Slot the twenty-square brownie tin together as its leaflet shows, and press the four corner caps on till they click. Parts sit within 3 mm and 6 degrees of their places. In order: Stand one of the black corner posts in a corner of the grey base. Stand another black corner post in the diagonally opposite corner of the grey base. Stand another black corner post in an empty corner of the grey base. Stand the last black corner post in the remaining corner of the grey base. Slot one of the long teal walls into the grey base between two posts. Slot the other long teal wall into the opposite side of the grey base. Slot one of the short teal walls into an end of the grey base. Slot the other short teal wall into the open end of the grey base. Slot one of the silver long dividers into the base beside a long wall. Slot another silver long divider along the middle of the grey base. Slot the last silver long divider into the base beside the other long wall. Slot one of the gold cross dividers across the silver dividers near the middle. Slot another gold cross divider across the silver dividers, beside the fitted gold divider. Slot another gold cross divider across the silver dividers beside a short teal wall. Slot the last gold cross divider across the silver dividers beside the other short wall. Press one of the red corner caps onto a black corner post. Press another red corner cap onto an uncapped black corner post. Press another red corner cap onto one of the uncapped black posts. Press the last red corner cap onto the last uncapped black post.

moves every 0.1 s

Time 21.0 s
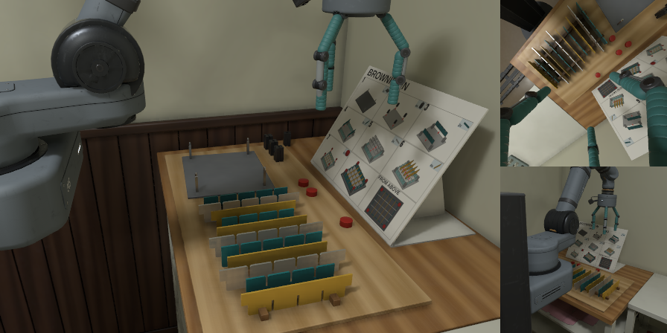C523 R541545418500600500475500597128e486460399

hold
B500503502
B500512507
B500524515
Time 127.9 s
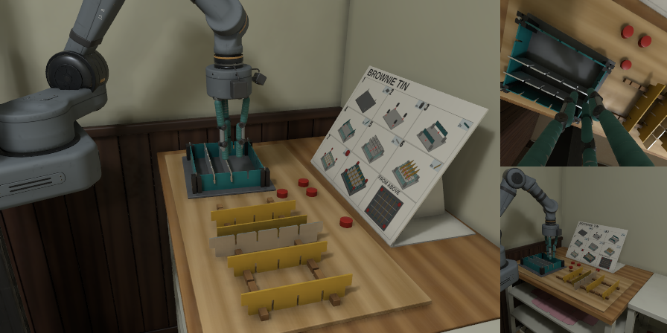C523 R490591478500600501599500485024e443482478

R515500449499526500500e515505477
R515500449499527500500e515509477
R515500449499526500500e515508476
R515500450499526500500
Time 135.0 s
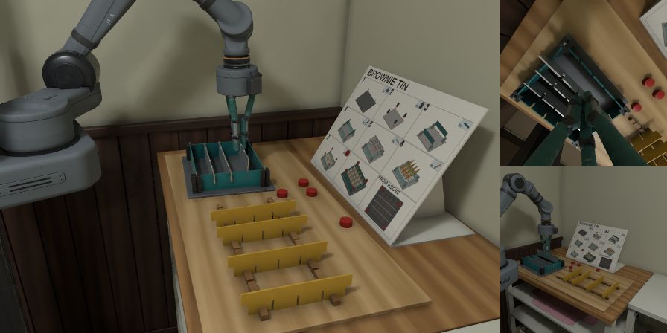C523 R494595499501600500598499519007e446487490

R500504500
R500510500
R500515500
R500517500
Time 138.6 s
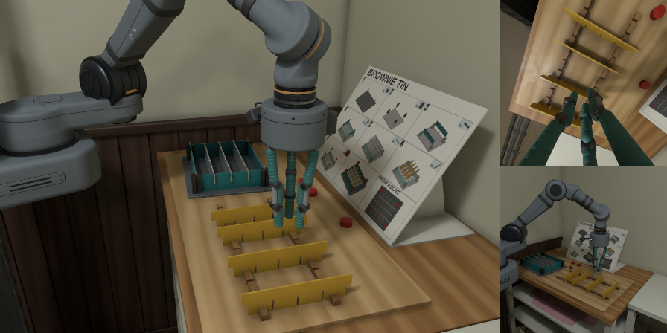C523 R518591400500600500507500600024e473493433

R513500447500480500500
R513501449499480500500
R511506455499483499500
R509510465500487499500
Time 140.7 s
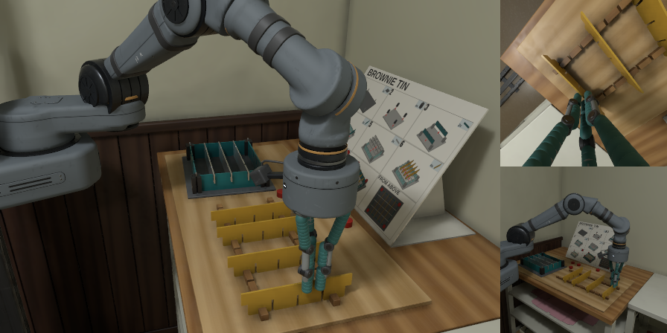C523 R524603376499600500474500597008e483506411

R500500500
hold
hold
R500494500
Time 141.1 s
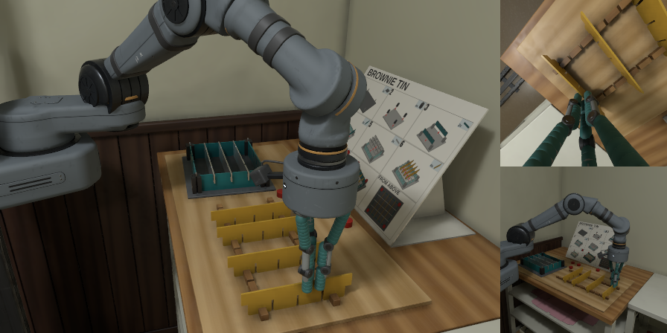C523 R524603376499600500474500597007e483506411

R500486500
R500474500
R499466502
R497466508
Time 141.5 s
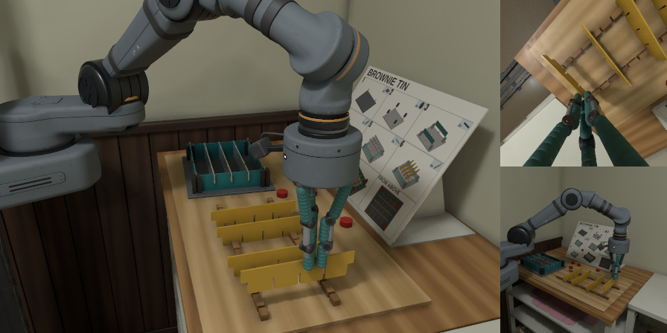C523 R524591376500600500474500597007e480501412

R495472517
R492484532500501500500
R488495544
R485499551500501501500
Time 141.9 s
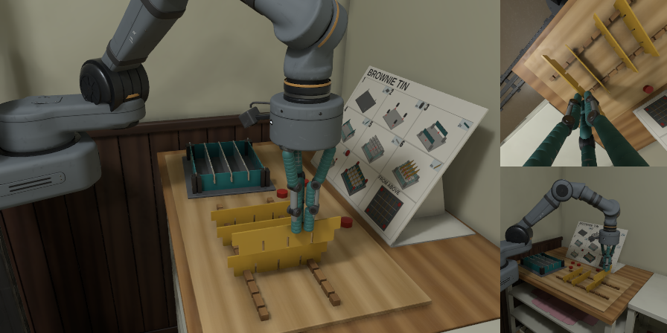C523 R520585391501600500475501597007e475493423

R485499552e486488540
R485500552
R485500552500501501500
R485500552
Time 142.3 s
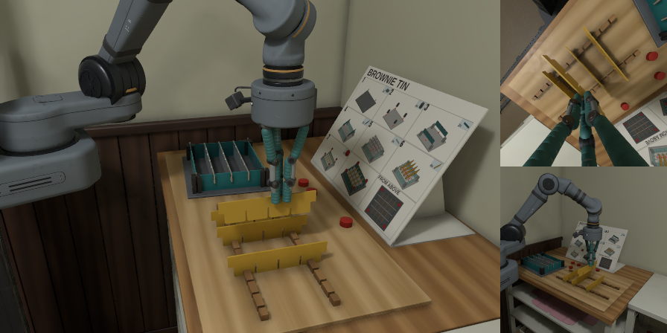C523 R513585414501600499477501597007e468487440

R486500552501501501500
R486500552
R485500551
R485500552500501501500
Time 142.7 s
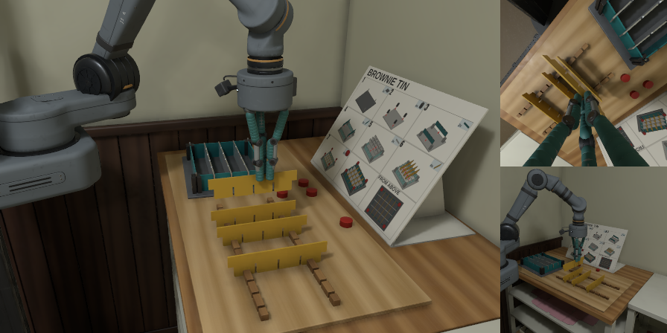C523 R507585437500600500478500597007e460483455

R485500552
R486500552
R486500552
R485499552501501500500
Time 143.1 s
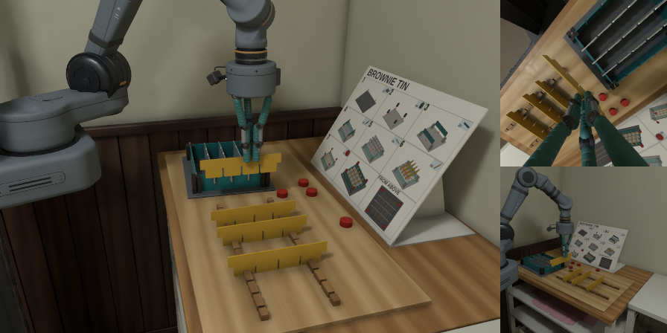C523 R501585460500600499478500598007e452480468

R485499552
R486500551
R486500552500501501500
R486500552
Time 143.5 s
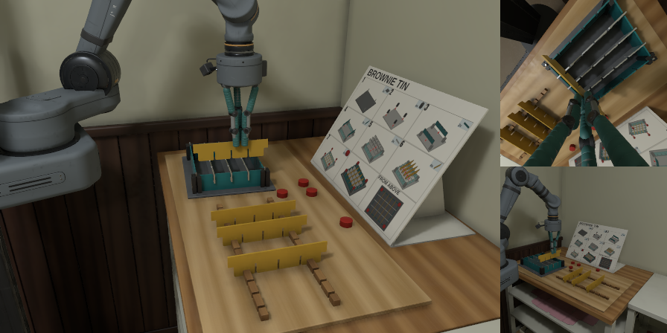C523 R495585480500600499480501598007e445480479

R486500551
R487502545501500500500
R489505537
R494510522
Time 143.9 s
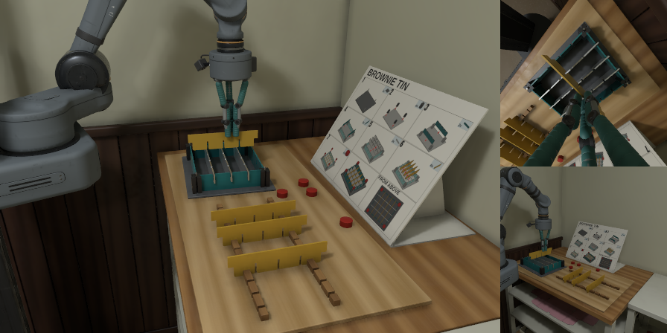C523 R489587501499600499480501598007e442481488

R498512509
R500508502
R500502499
hold
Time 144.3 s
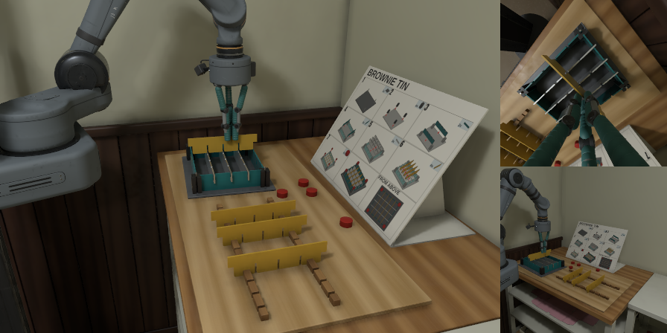C523 R489590502499600500480500598007e443482489

hold
hold
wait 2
R500501500500501500500
R501503501
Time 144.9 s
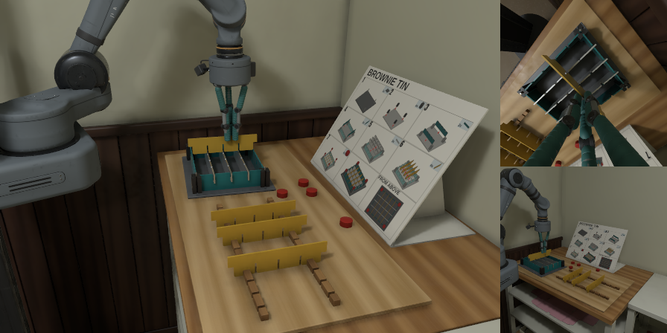C523 R489590502499600500481500598007e443482489

R501504501500500501500
R500504500
R500505499
R499505500
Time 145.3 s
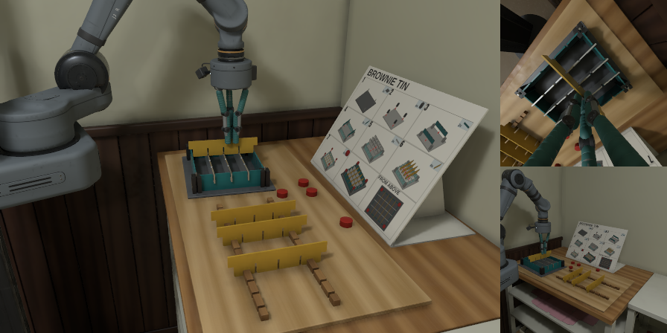C523 R489592502498600500481500598007e445483490

hold
hold
hold
R500504500
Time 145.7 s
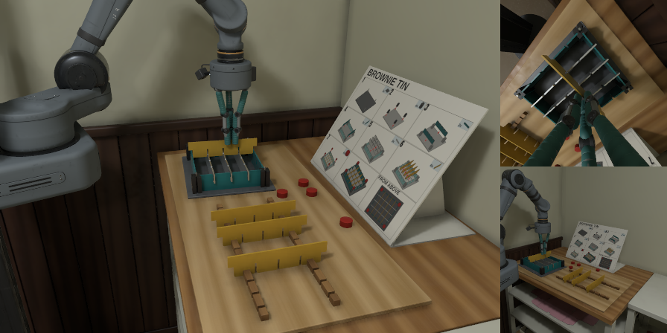C523 R489593502499600500481500598007e445483490

R500510500
R500515500e504507503
R500517500e505510504
R500515500e506507503
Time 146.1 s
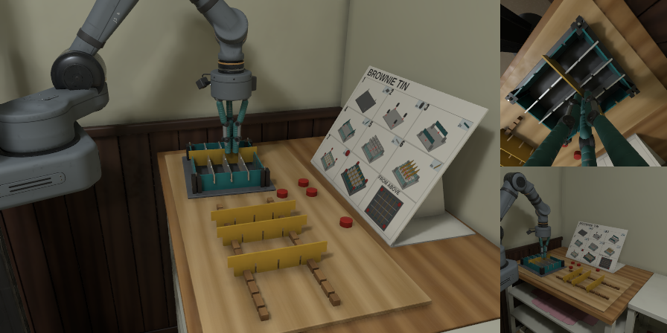C523 R489600502498600500481500598007e447486491

R500511500
R500506500
hold
hold
